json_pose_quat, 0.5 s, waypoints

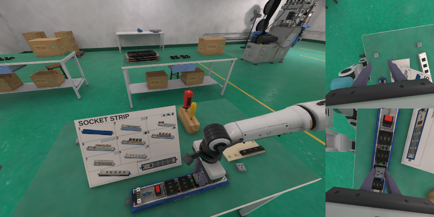R 332 -222 859, 0 0 -100, 100 0 0, 37. L 350 340 1108, 0 0 -100, 100 0 0, 61. Base. Camera 154 -21 1391, 77 -19 -61, -24 -97 0
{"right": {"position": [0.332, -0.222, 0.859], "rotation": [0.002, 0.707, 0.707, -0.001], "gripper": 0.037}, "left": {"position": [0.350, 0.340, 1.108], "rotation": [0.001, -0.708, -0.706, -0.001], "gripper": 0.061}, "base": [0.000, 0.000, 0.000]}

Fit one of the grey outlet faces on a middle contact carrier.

{"right": {"position": [0.332, -0.223, 0.850], "gripper": 0.000}, "left": {"rotation": [0.002, -0.708, -0.706, -0.002]}}
